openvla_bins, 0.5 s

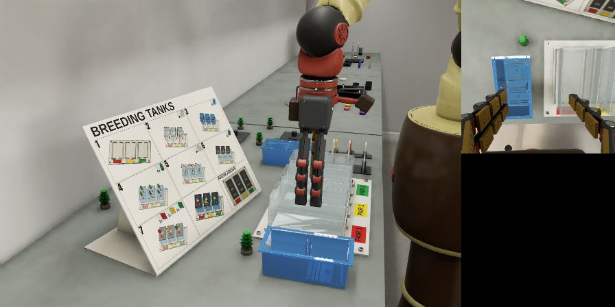R 152 60 798, 1 93 36, 28 -35 89, 104. Base. Camera 479, -1 -94 -34

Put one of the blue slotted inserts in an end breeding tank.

119 176 105 127 127 126 202 128 128 128
